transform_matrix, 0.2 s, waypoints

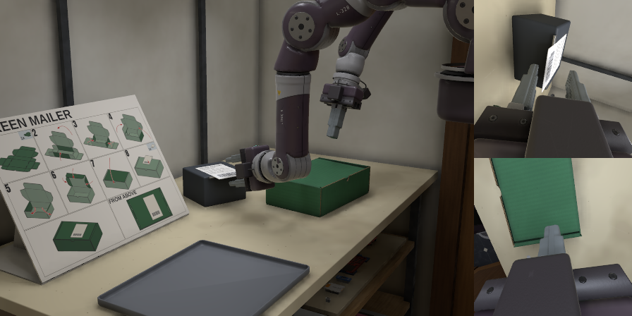R 503 -93 147, 1 38 -93, 100 2 2, 0. L 592 189 89, 92 -28 -29, 28 -9 96, 44. Base. Camera -278 1191 455, 63 -74 -24, -76 -65 0
right matrix: -0.027 1.000 0.006 0.503 0.926 0.023 0.376 -0.093 0.376 0.015 -0.927 0.147; gripper: 0.000
left matrix: 0.292 0.277 0.916 0.592 0.957 -0.089 -0.278 0.189 0.004 0.957 -0.291 0.089; gripper: 0.044
base: 0.000 0.000 0.000

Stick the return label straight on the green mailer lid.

right matrix: -0.027 1.000 0.005 0.503 0.926 0.023 0.377 -0.093 0.377 0.015 -0.926 0.147
left matrix: 0.291 0.249 0.924 0.600 0.957 -0.080 -0.280 0.186 0.005 0.965 -0.261 0.088
